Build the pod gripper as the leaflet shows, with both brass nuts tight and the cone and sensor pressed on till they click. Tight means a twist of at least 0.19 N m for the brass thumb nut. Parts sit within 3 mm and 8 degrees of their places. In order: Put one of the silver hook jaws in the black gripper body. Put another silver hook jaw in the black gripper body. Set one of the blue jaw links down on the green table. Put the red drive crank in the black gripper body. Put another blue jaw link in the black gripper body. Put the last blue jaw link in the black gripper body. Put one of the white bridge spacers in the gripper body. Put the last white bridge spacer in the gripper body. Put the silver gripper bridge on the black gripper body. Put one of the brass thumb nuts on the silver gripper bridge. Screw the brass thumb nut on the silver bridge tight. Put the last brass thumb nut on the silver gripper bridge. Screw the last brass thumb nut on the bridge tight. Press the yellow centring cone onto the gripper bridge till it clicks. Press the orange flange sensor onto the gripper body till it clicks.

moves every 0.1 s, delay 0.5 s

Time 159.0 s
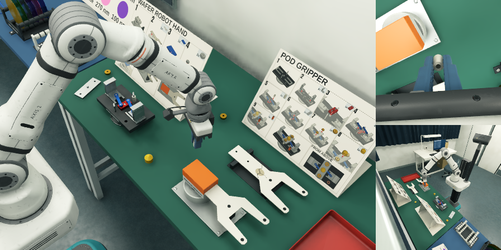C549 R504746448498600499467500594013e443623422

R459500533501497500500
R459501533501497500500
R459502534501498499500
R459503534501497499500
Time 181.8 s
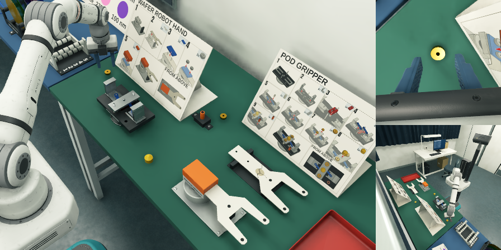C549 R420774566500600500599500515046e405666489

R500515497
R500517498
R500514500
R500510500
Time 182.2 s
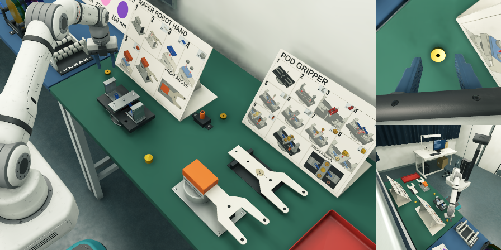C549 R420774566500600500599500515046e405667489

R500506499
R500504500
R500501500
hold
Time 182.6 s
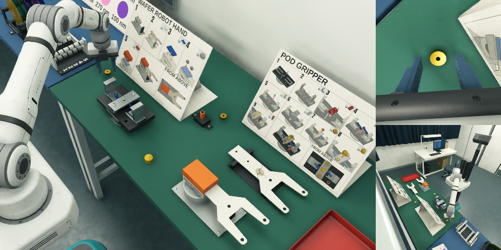C549 R420780565500600500599500515046e405670490

R500499500500500500460
R500500500500500500460
R500500500500500500460
R500499500500500500460
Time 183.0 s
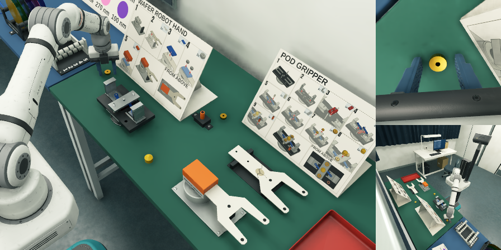C549 R420783566500600500599500515046e405671490

R500499500500500500465
hold
hold
hold
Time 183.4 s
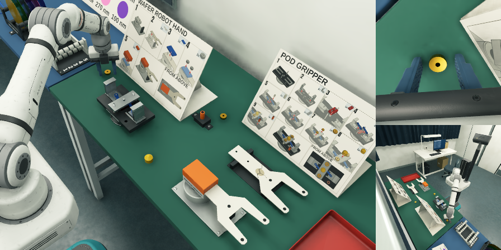C549 R420783566500600500599500515040e405671490

hold
hold
R500493500
R500484500
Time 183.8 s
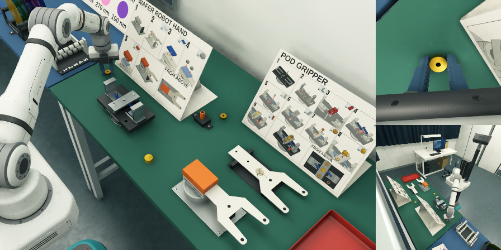C549 R420783566500600500599500515024e405671490

R501474499501499500500
R503468496502498500500
R507462490502497499500
R512461482502496499500
R517465473501494500500
R521471467501493500500
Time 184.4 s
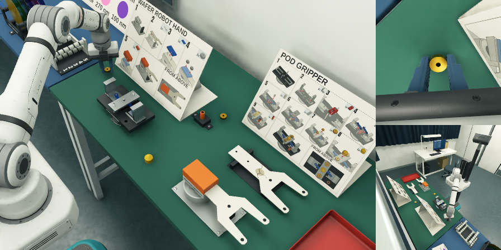C549 R421777565500600501599500516024e405667489

R524478464500493500500
R525483462499493500500
R525489461499494500500
R524492462499495499500
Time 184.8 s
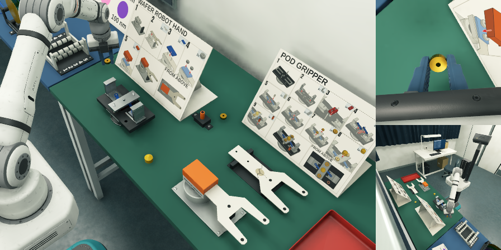C549 R425761558501600504598498522024e407651481

R523495464499495499500
R522498466499495500500
R522501465498495501500
R523504464498496500500
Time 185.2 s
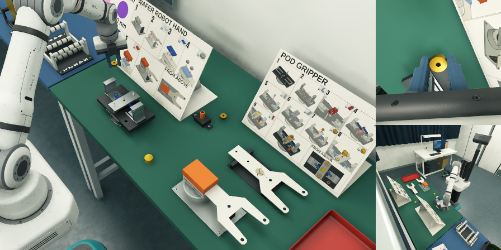C549 R436754542501600505595498532024e412639470

R519508469498496500500
R514510477498496501500
R507510487
R503509495
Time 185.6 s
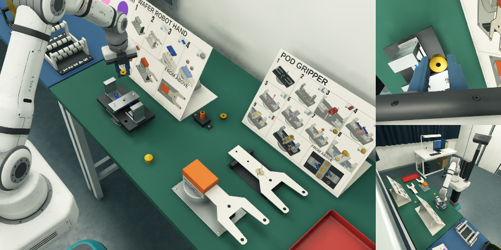C549 R446753527501600503592498539024e416632462

hold
R500501500
hold
hold
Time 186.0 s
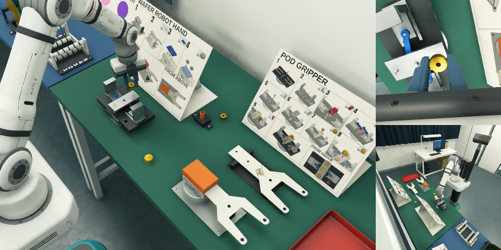C549 R452757517500600501590500543024e421632459

R500501500
R500502500
R501503500
R501503499501500500500
R500502499
R500501499
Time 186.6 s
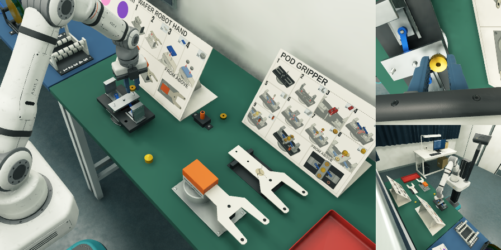C549 R452758517500600501590500543024e421633460

R500502500
R500502500
R500502500
hold
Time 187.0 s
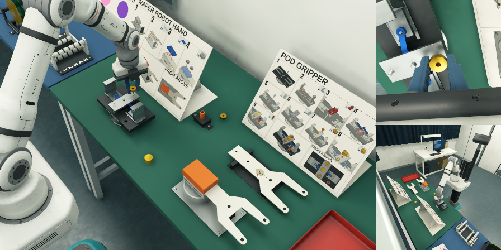C549 R453759516500600501590499543024e422633460

R500502500
R500503500
R500504500
R500505501
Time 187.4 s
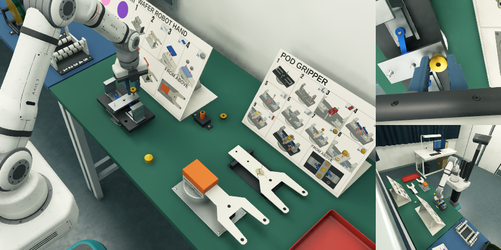C549 R453760516500600501590499543024e422634461

R500503501
R500502501
hold
R500501501
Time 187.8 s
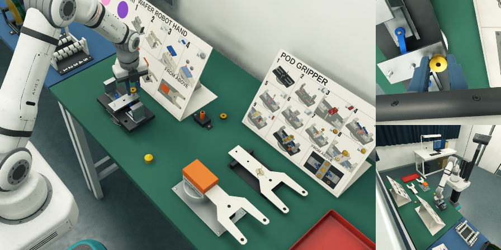C549 R453761516500600501590499543024e422634461

hold
hold
R500500501500517500500
R500500501500535500500
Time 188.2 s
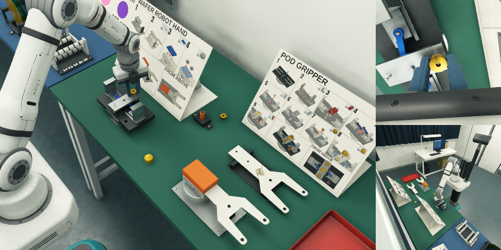C549 R453763516500600501590499543024e423635462

R500500501500541499500
R500500501500539499510
R500500501500531500508
R501500501500518500500
R501500501500489500500
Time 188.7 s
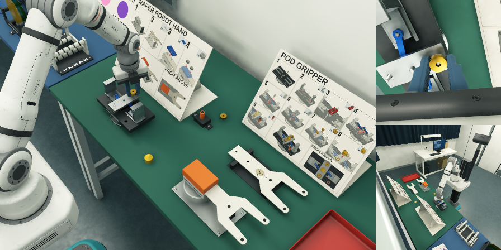C549 R453763516500600501596500528024e423635462

R500500500500461500500
R499500500501448500500
R499500500501446500500
R500500499500445501500
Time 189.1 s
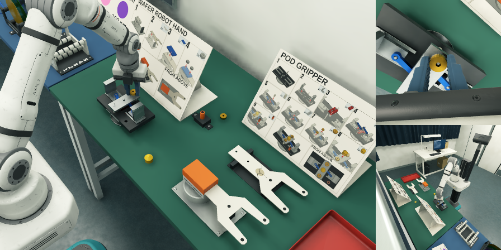C549 R453763516500600501598500478029e422635462

R500500499500445501500
R500500500501446500500
R500499500501446500500
R500499500500445500500
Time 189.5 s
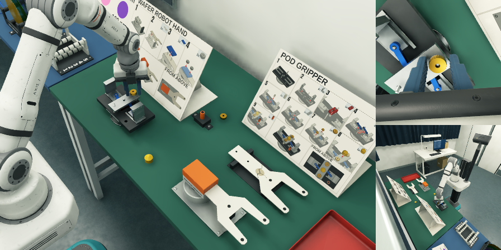C549 R453763517500600502594499533032e422635462

R500500500500445501500
R500500500500445501500
R500500500500446500500
R500500500501446500500
